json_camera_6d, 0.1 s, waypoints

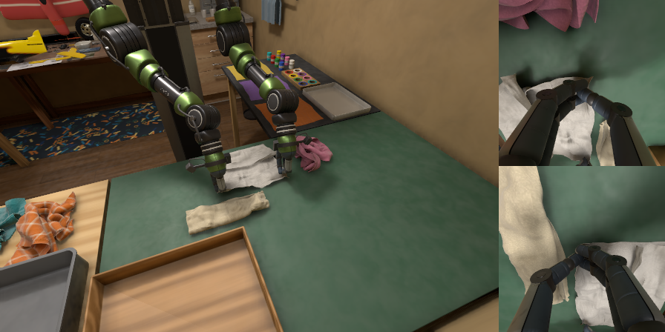R -95 70 741, 4 71 71, -35 -65 67, 0, tips 0 -6 145, 12 1 147, -12 1 147. L 120 14 786, 3 71 70, 19 69 -70, 0, tips 0 1 143, 12 0 145, -12 2 146. Base. Camera 600, -4 -71 -70
{"right": {"position": [-0.095, 0.070, 0.741], "rotation": [-0.935, 0.274, -0.226, -0.353, -0.651, 0.672], "gripper": 0.000, "thumb": [0.000, -0.006, 0.145], "index": [0.012, 0.001, 0.147], "middle": [-0.012, 0.001, 0.147]}, "left": {"position": [0.120, 0.014, 0.786], "rotation": [0.982, -0.154, 0.109, 0.185, 0.688, -0.701], "gripper": 0.000, "thumb": [0.000, 0.001, 0.143], "index": [0.012, 0.000, 0.145], "middle": [-0.012, 0.002, 0.146]}, "base": [0.000, 0.000, 0.000]}

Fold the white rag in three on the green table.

{"right": {"position": [-0.095, 0.067, 0.739], "rotation": [-0.935, 0.273, -0.227, -0.353, -0.644, 0.679], "gripper": 0.000, "thumb": [0.000, 0.020, 0.129], "index": [0.012, -0.020, 0.134], "middle": [-0.012, -0.021, 0.134]}, "left": {"position": [0.120, 0.011, 0.784], "rotation": [0.982, -0.154, 0.108, 0.185, 0.680, -0.710], "gripper": 0.000, "thumb": [0.000, 0.001, 0.143], "index": [0.012, 0.000, 0.145], "middle": [-0.012, 0.000, 0.145]}, "base": [0.000, 0.000, 0.000]}
